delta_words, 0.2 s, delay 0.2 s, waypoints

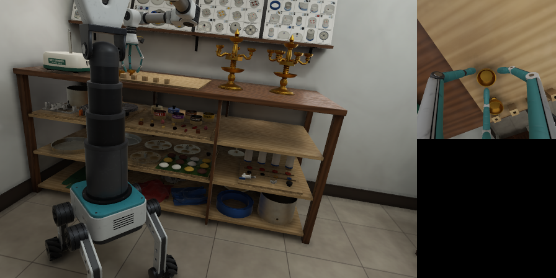R -445 172 1608, 0 100 0, 39 0 -92, 61, tips 0 -36 199, 32 18 200, -32 19 199. Base. Camera 1016, 3 33 94, 100 -10 0

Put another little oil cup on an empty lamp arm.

R left 1 tipaway 0 close 12t500507500i493496500m506496500 B500500500
